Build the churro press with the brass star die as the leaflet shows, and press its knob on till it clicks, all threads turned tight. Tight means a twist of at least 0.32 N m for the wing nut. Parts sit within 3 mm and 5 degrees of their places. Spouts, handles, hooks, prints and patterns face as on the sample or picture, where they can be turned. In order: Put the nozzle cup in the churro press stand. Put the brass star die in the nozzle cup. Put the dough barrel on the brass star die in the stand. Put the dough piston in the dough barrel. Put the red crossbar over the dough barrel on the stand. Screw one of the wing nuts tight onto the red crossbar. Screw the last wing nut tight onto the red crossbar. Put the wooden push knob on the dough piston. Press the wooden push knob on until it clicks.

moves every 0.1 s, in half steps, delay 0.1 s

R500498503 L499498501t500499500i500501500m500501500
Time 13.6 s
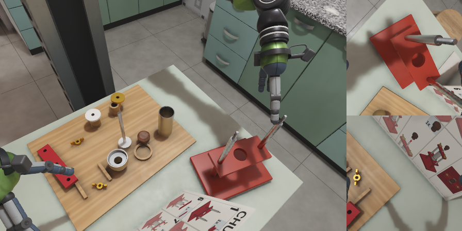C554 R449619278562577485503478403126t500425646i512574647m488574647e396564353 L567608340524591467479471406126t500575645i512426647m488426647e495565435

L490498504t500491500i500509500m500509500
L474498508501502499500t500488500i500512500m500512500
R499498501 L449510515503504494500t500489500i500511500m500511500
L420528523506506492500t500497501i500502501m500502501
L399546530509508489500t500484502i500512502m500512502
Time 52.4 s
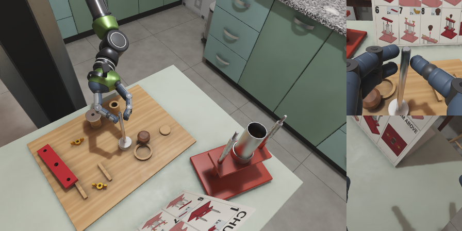C554 R421619238562577485503478402126t500425646i512574647m488574647e368563313 L470629338547528416413500451010t500514645i512488647m488487647e424560451

Lt500495500i500506500m500506500
Lt500501500i500506500m500501500
Lt500496498i500503498m500504498
Lt500492496i500504497m500507496
Lt500489495i500504497m500508496
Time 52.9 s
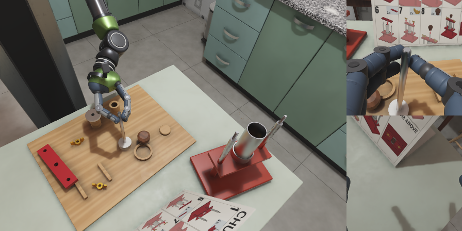C554 R421619238562577485503478402126t500425646i512574647m488574647e368563313 L470629338547528416413500451003t500512645i512494646m488490647e424560451

Li500505498m500507498
L500500503m500504499
Lt500503503i500500502m500499502
Lt500501503m500500502
L500500503
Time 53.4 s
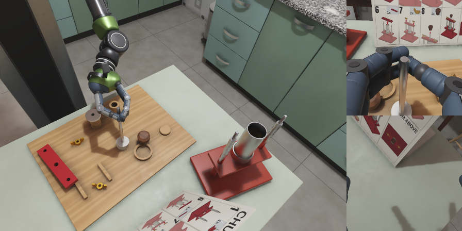C554 R421619238562577485503478403126t500425646i512574647m488574647e368563313 L470630338547528416413500451000t500507644i512496646m488495646e424560451

Lt500499500i500502500m500501500
L500500503t500495498i500505498m500505498
Lt500493496i500507497m500507497
Lt500492496i500507497m500507497
Li500506497
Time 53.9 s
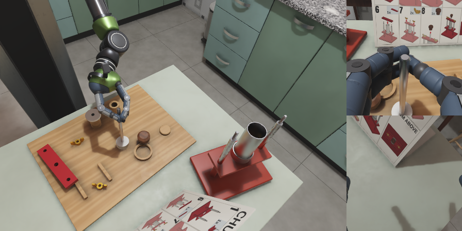C554 R421619238562577485503478403126t500425646i512574647m488574647e368563313 L470630338547528416413500451000t500505644i512497646m488497646e424560450

Lt500497498i500502498m500502498
L499500501t500506500i500493500m500493500
L496500501t500515502i500484501m500484501
L493500501t500516502i500483501m500483501
L491500503m500488501
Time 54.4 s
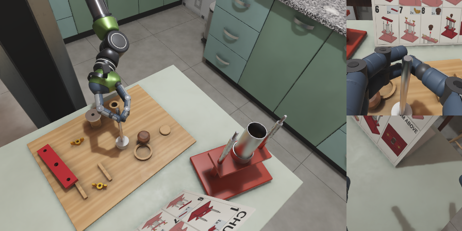C554 R421619238562577485503478402126t500425646i512574647m488574647e368563313 L470630338547528416413500451008t500513645i512489646m488488646e425560451

L490498504t500505500
L490498504
L490498507
L493498507
L494498505
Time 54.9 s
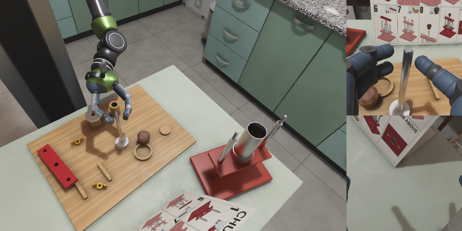C554 R421619238562577485503478402126t500425646i512574647m488574647e368563313 L468630339547528416413500451025t500521646i512480647m488480647e426559453

L496498504
hold
hold
L500498503
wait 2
Lt500498500i500502500m500502500
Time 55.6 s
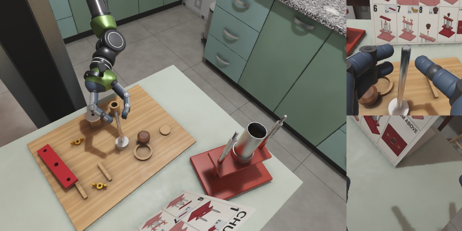C554 R421619238562577485503478402126t500425646i512574647m488574647e368563313 L467630339547528416413500451025t500521646i512479647m488480647e427559454

L498498504t500495500i500505500m500505500
L498498504499500501500t500495500i500505500m500505500
Lt500495500i500506500m500505500
Lt500495500i500506500m500505500
L499500501t500495500i500506500m500505500
Lt500495500i500506500m500505500
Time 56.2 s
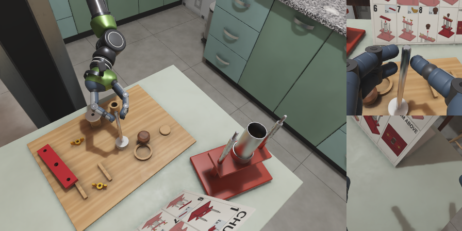C554 R421619238562577485503478402126t500425646i512574647m488574647e368563313 L467629339546528416413499451010t500514646i512487647m488487647e426559454

Lt500495500i500506500m500506500
Lt500499499i500502499m500502499
Lt500495498i500504498m500504498
Lt500491496i500506497m500506497
L500496503t500489495i500507496m500508496
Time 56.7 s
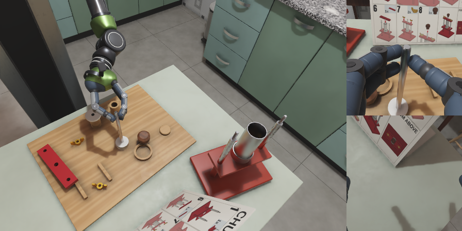C554 R421619238562577485503478402126t500425646i512574647m488574647e368563313 L467630339546528416413499451006t500512646i512490647m488489647e427559454

L500480503i500507497m500508497
L500460500i500508497
L505428487
L512406475m500509497
L525390460
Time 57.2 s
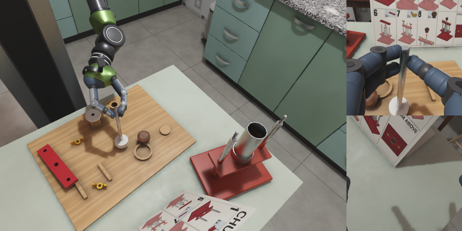C554 R421619238562577485503478403126t500425646i512574647m488574647e368563313 L468622338546528416413499451004t500511645i512490647m488489647e425557457

L538388450499502499500
L553388445
L563392444
L571398447
L578402449
